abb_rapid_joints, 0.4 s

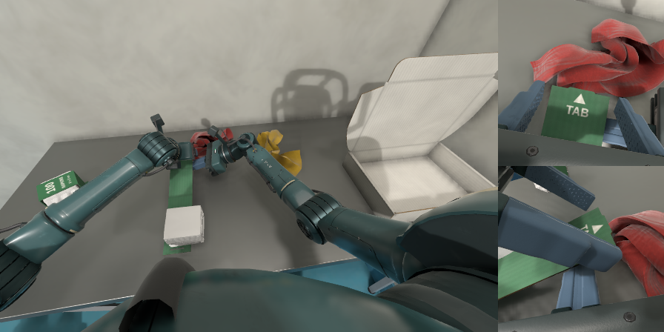R joints 39 3 -18 53 -101 66 -80, 601 5 832, 22 90 -38, 97 -24 0, 0. L joints 56 16 -66 82 -157 67 51, 625 23 873, 68 -14 -72, -20 -98 0, 81. Torso joints 385. Base. Camera 105 -26 1314, 65 -23 -72, -33 -94 0
T_ROB_R: MoveAbsJ [39.2,3.1,-17.8,52.5,-101.1,65.9,-79.7], vmax, fine, tool0;
T_ROB_R: g_MoveTo 0.0;
T_ROB_L: MoveAbsJ [56.0,15.5,-66.0,81.8,-157.4,66.6,50.6], vmax, fine, tool0;
T_ROB_L: g_MoveTo 81.2;
Set_torso [385.3];
Set_base [0.0,0.0,0.0];

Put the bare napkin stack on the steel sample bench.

T_ROB_L: MoveAbsJ [57.2,17.1,-64.9,87.0,-155.9,71.1,50.8], vmax, fine, tool0;
